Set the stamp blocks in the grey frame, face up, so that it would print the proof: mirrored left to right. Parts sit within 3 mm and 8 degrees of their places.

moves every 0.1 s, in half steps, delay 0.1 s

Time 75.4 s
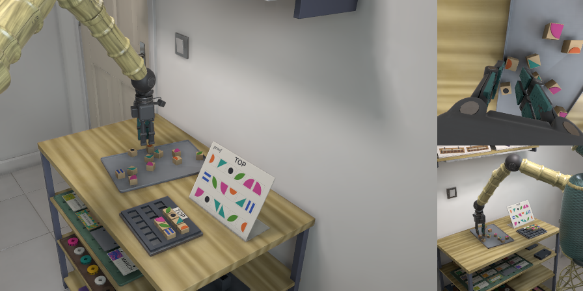C528 R438689610500600499538499407034e392540546

R500506498
R500502498
hold
hold
R502510498500498500500
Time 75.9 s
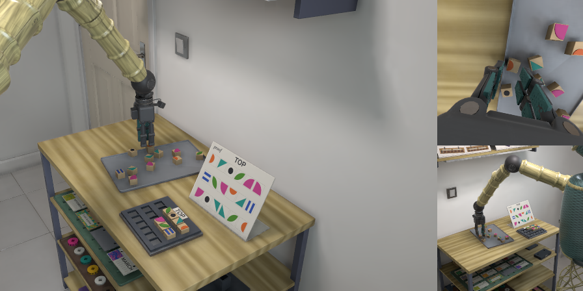C528 R438690611500600500538500408034e392541547

R504520496
R502524496500498500500
R500524498500498500500
R500518498
R500514500
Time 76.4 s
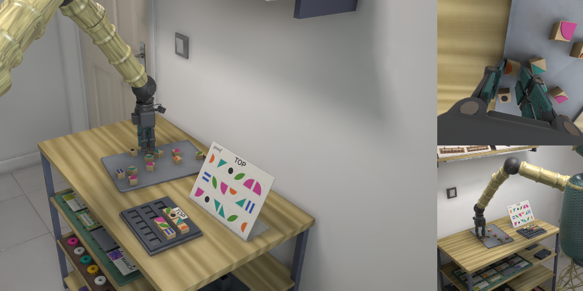C528 R438696610500600500540500408034e393545548

hold
hold
R500498500500500500481
hold
hold
